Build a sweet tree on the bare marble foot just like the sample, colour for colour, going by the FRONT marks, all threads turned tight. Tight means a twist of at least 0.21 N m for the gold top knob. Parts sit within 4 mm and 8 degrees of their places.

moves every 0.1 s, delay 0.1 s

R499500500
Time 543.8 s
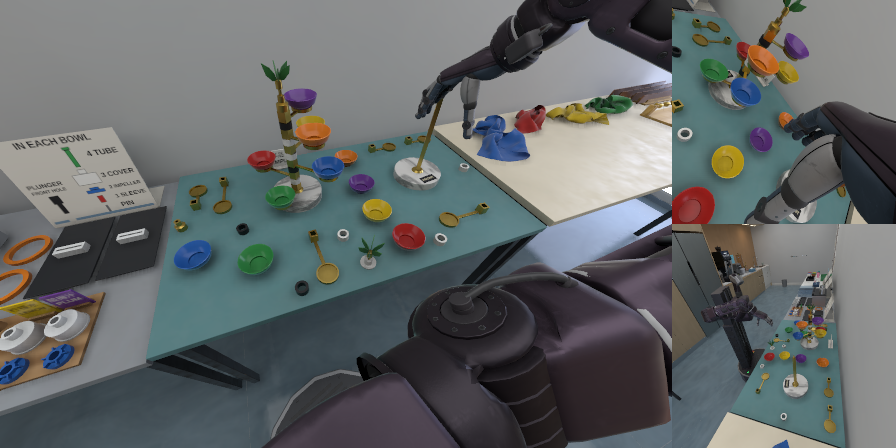C549 R548547352500600500439500579081t513490603i518589604m503590605r489590602l476588586e597521281 E463549

R499497500
R499492500e500493500
R498484500e500484500
R498476499e500477501
R498470499e500474501
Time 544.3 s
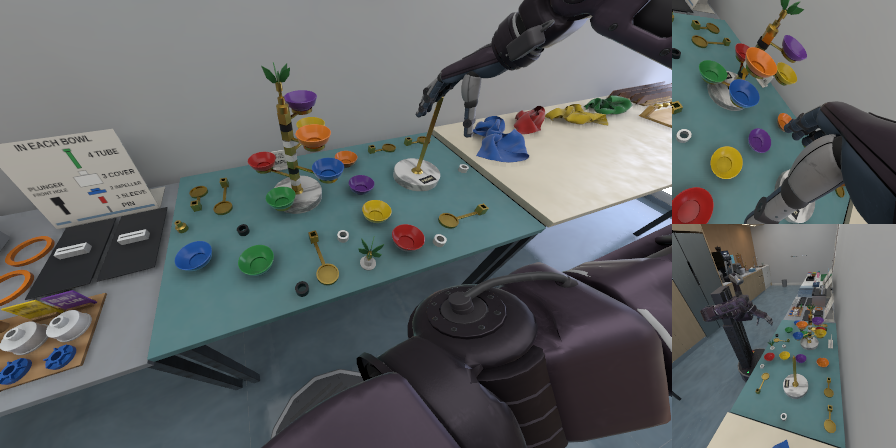C549 R548546352500600500439500580081t513490603i518589604m503590605r489590602l476588586e597521281 E463549

R499469500e500474501
R499471500e500474501
R499474500e500475501
R499475500e500475500
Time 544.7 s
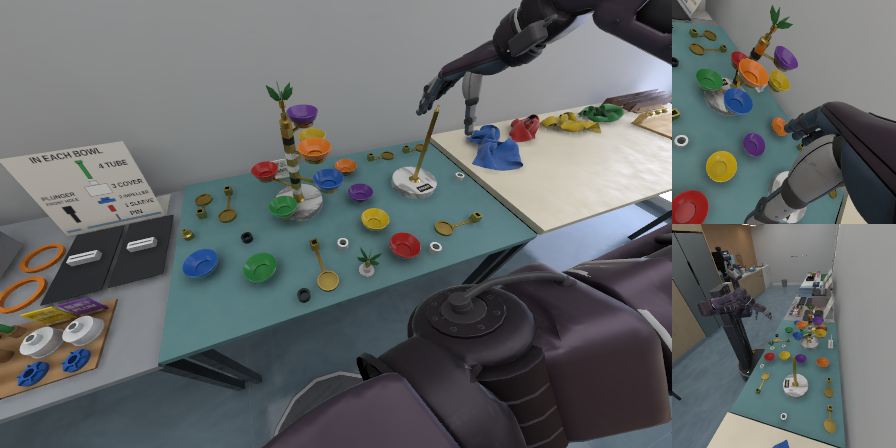C549 R548545352500600500439500580081t513490603i518589604m503590605r489590602l476588586e597521281 E463549

R498476500e500476500
R498476499e500477500
R498477499e500478500
R499482500e501480500
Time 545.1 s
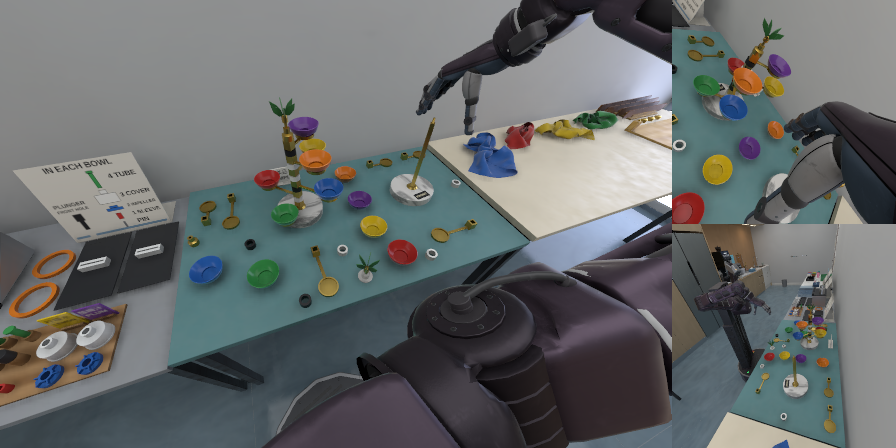C549 R548545352500600500439500580081t513490603i518589604m503590605r489590602l476588586e597520281 E463549

R499489500e502485500
hold
hold
hold
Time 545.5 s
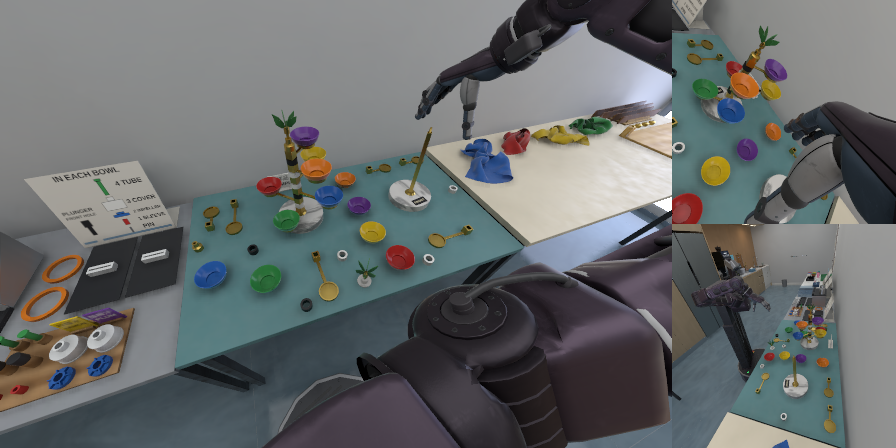C549 R548547352500600500439500580081t513490603i518589604m503590605r489590602l476588586e598522281 E463549

hold
hold
B500499500
B502495500
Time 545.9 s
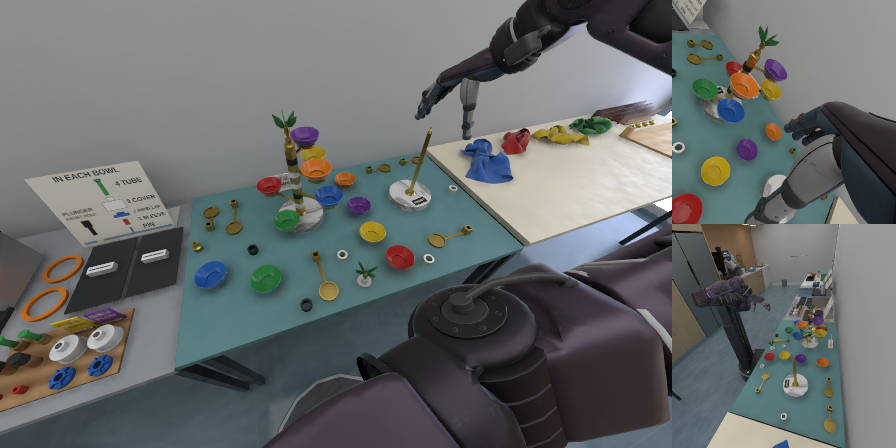C549 R548547352500600500439500580081t513490603i518589604m503590605r489590602l476588586e598522281 E463549

B504488499
B507480499
B510473498
B513466498
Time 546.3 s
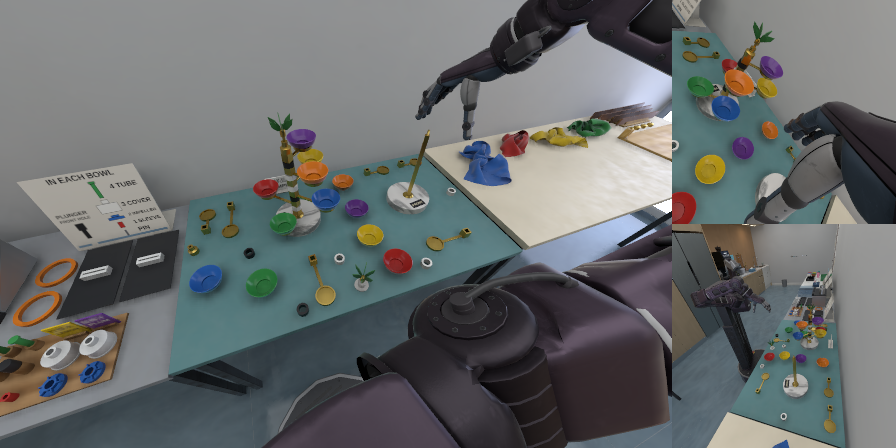C549 R549547352500600500439500580081t513490603i518589604m503590605r489590602l476588586e598522281 E463549

B515461497
B517455497
B518449497
B520444497
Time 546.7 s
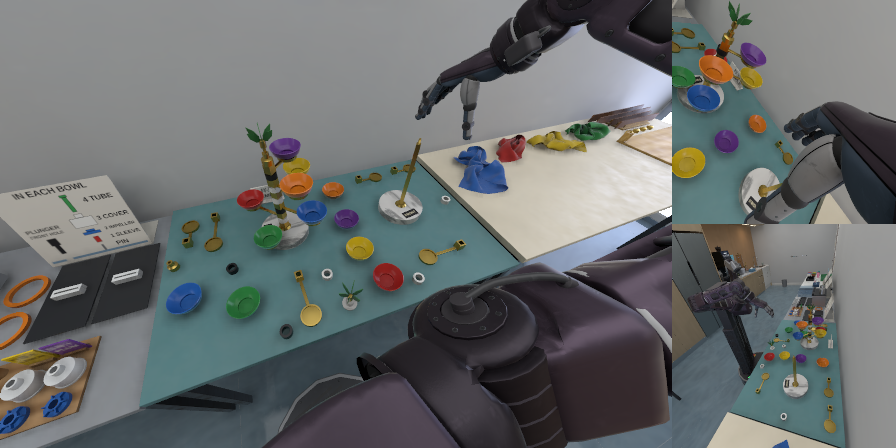C549 R549547352500600500439500580081t513490603i518589604m503590605r489590602l476588586e596522279 E463549

B521442497
B522439496
B523438496
B524436496
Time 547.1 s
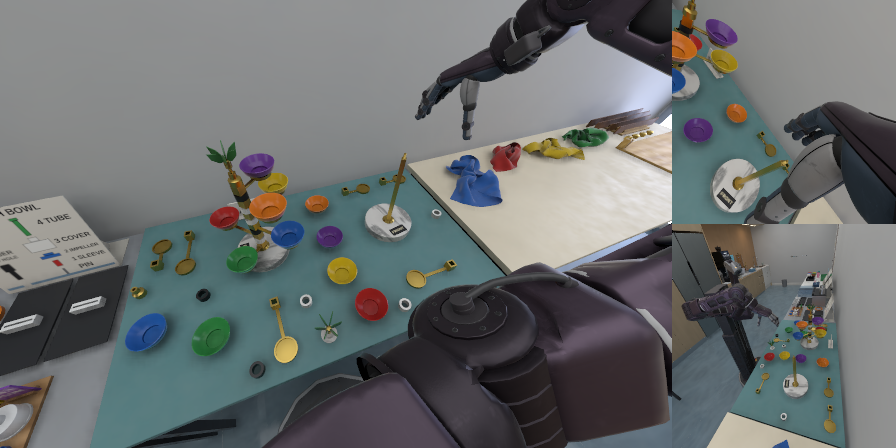C549 R548547352500600500439500580081t513490603i518589604m503590605r489590602l476588586e596522278 E463549

B523436496
B522437496
B522440497
B521443497
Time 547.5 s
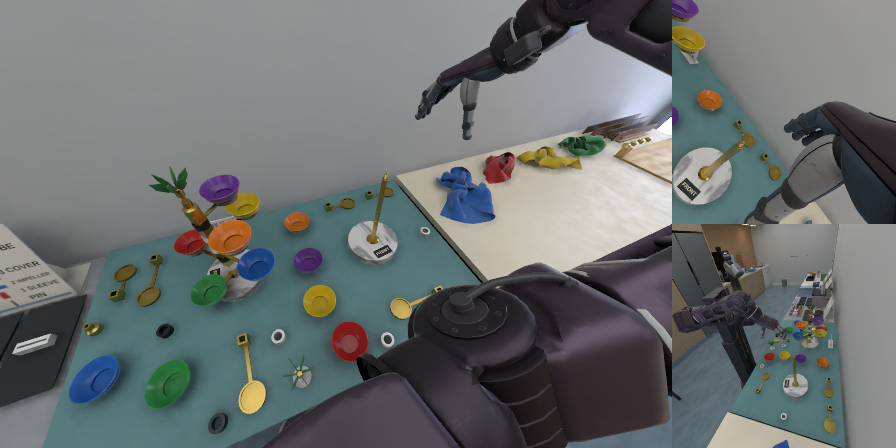C550 R548547352500600500439500580081t513490603i518589604m503590605r489590602l476588586e595522277 E463549

B520446497
B518450497
B517455497
B514461497
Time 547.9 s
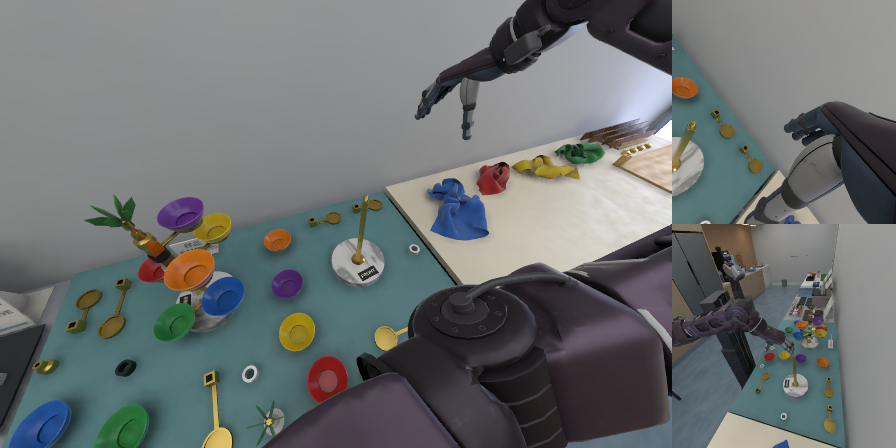C550 R548547352500600500439500580081t513490603i518589604m503590605r489590602l476588586e596522278 E463549

B512468498
B509474499
B507481499
B504489499
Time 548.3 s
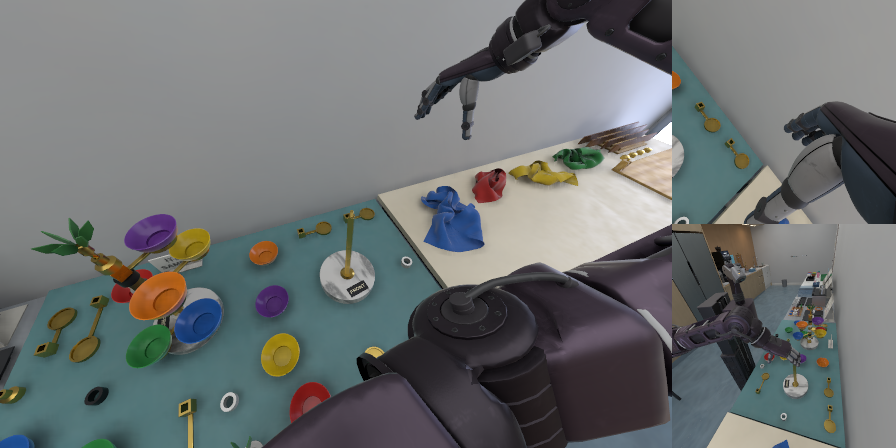C550 R548547352500600500439500580081t513490603i518589604m503590605r489590602l476588586e597521280 E463549

hold
hold
hold
hold
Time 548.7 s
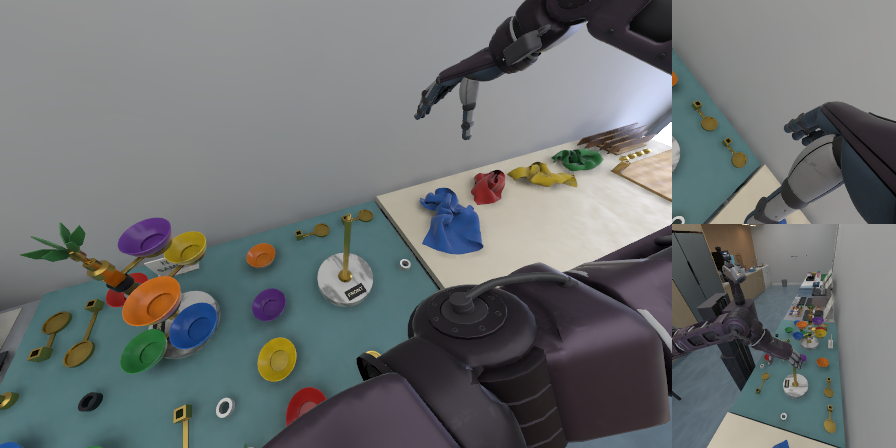C549 R548547352500600500439500579081t513490603i518589604m503590605r489590602l476588586e598522281 E463549

hold
hold
Ri499500500m500492500r500497501
Ri497500500m500471494r500480500l501490505
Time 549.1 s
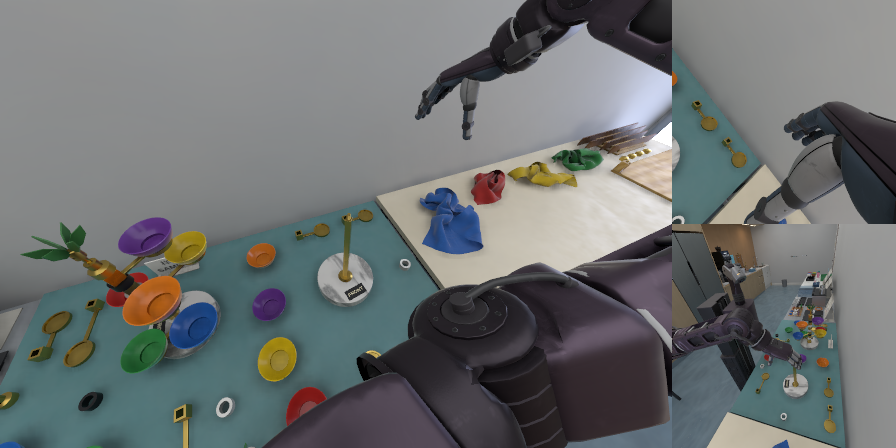C549 R548547352500600500439500580081t513490603i518589604m503589605r489590602l476588586e597522280 E463549

Ri496500500m501454476r501451484l504464503
Ri496500500m502459464r502450462l506447484
Rm502479468r502470458l504459462
Rr501492473l502483464
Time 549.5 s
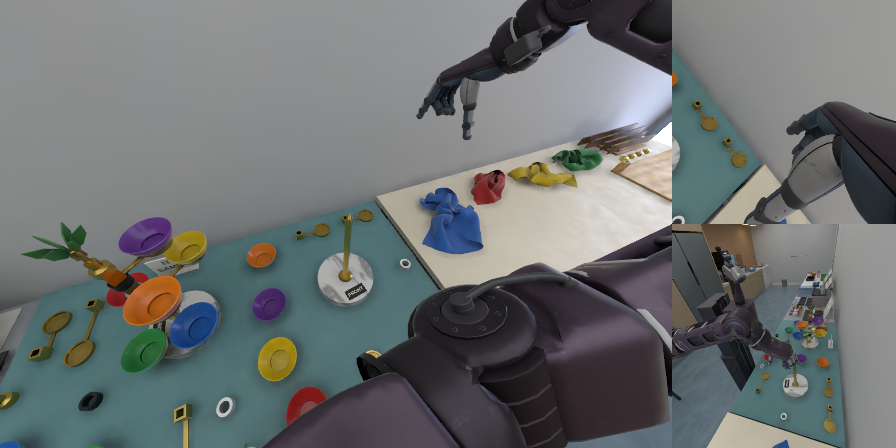C549 R548547352500600500439500580062t513490603i513589604m505539576r491536576l481539580e597522281 E463549

Rm500498494l500499480
Rm500499496l501500496
R498501500500499500500t500508501i500488501r500500497l500501497
R496507502501497499500t500512501i500484501
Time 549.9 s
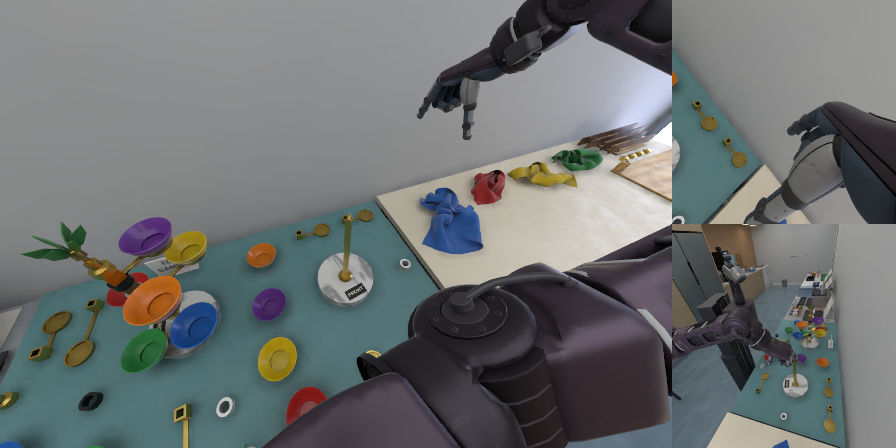C549 R548547352500600500439500580060t513490603i513588604m505536564r491533558l482532552e597522281 E463549

R492516505501494498500t500514501i500486501
R487528509502490496500t500512500i500494500
R483539513503485495500t500506500i500494500
R479550517504481494500t500505500
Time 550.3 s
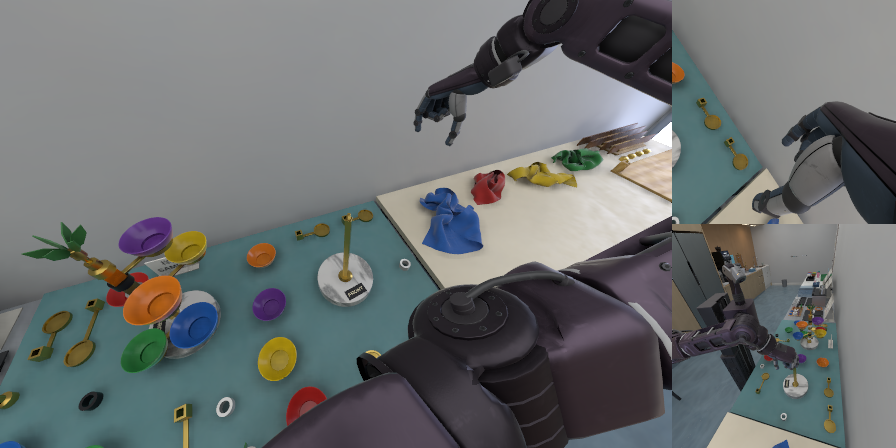C549 R546554354503600502432501574035t513506605i513572605m505536563r491533556l482533550e598524283 E463549

R477556519505479494500t500502500i500498500
R476560519506477494500t500512499i501489499m500500498r500501498l501500499
R476560519507477494500t500499500i500499500m500501500r500500499l501500500
R476560519507477495500t499500500
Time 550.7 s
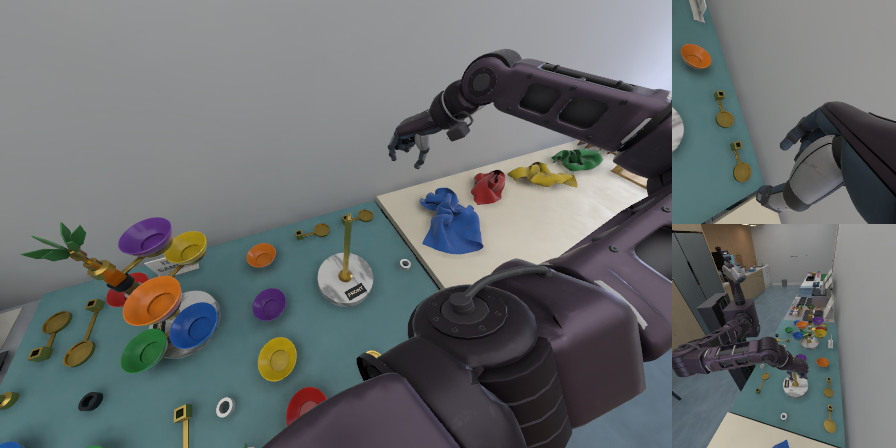C549 R538575361509599510415502552024t513514604i513563605m505536562r491534555l482533549e596533294 E463549

R476561519508477495500t500497500m500500501
R476561519508477496500
R476561519509477497500
R477560519508478497500
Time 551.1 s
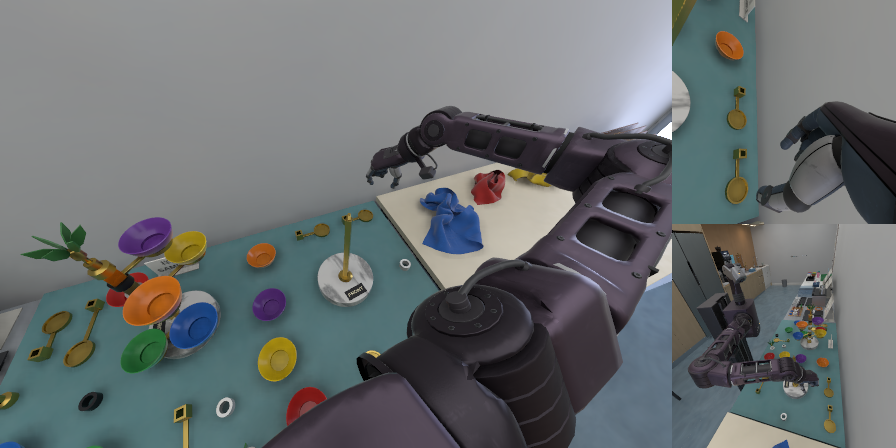C549 R529597369510597522403504525028t513511604i513567605m505537563r492533555l482533550e592544305 E463549

R478560519509478498500
R478560519509478498500
R478559519509478499500
R478560519509478499500
